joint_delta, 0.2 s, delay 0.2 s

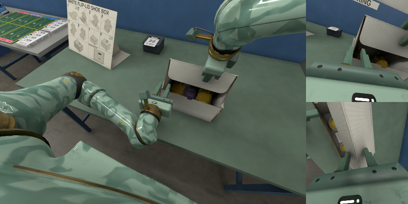R joints 132 8 -119 97 116 -72 15, 533 -7 215, 39 0 -92, 92 2 39, 42. L joints 64 35 -103 132 8 -132 147, 468 126 145, 100 6 -5, 6 -100 7, 22. Torso joints 279. Base. Head 25 55. Camera 155 30 503, 52 24 -82, 42 -91 0

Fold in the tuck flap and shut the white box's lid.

R526467435621289560714499 L564591423538464551423503 B500500500
